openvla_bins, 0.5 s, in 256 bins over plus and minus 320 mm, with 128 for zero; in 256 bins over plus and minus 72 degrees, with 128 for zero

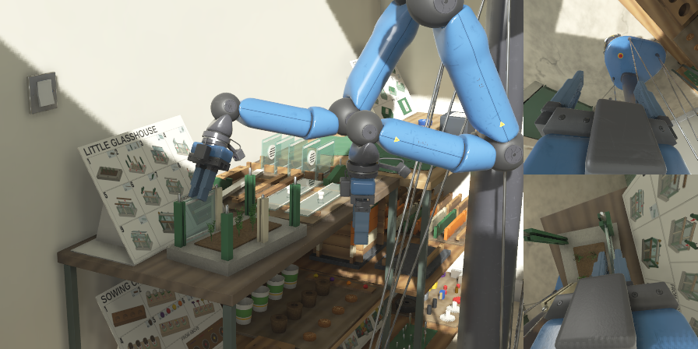R -152 48 1973, -29 94 -15, -82 -16 55, 16. L 211 119 1757, -1 96 28, 8 -28 96, 94. Base. Camera 734, 1 -96 -28

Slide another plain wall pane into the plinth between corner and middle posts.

134 108 141 128 128 128 54 128 128 128 128 128 128 255 128 128 128
